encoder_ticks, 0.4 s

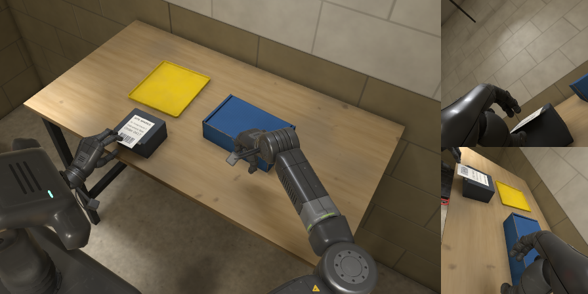R joints 89 33 -86 86 88 -51 -2, 561 -48 996, 4 6 -100, 58 81 7, 45, tips 15 17 124, 23 77 125, 6 77 125, -10 40 66, -21 39 59. L joints 72 75 -124 126 -62 -78 131, 439 318 947, 88 2 -48, -48 -2 -88, 31, tips 15 -24 125, 24 -70 126, 6 -71 125, -10 -40 66, -21 -39 59. Torso joints 307. Base. Camera -52 -356 1870, 54 34 -77, 54 -84 0
3057,2420,1072,3023,3055,1463,2027,45,15,17,124,23,77,125,6,77,125,-10,40,66,-21,39,59,2863,2901,642,3476,1345,1159,3534,31,15,-24,125,24,-70,126,6,-71,125,-10,-40,66,-21,-39,59,307,0,0,2048

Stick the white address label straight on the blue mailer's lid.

3057,2420,1072,3023,3055,1463,2027,45,15,18,125,23,77,125,6,77,125,-10,40,66,-22,39,59,2853,2852,662,3408,1353,1159,3561,14,15,-34,125,24,-60,126,6,-63,125,-10,-40,65,-21,-39,59,307,0,0,2048
